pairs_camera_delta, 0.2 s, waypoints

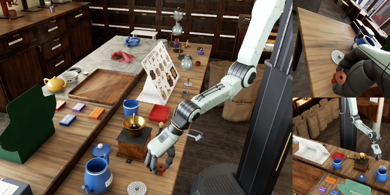R 60 284 995, 1 85 52, -91 22 -35, 30, tips 20 30 149, 31 79 150, 8 80 150, -13 51 68. Base. Camera 817, 0 -86 -52

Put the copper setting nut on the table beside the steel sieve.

position x=+0 y=+12 z=+7 rotation rx=-0.3 ry=+1.3 rz=+1.4 grip=-14 thumb thumb_x=+2 thumb_y=+22 thumb_z=-6 index index_x=-1 index_y=-11 index_z=-3 middle middle_x=+0 middle_y=-10 middle_z=-4 ring ring_x=+0 ring_y=+0 ring_z=+0 | base forward=+0 left=+0 turn_left=+0.0
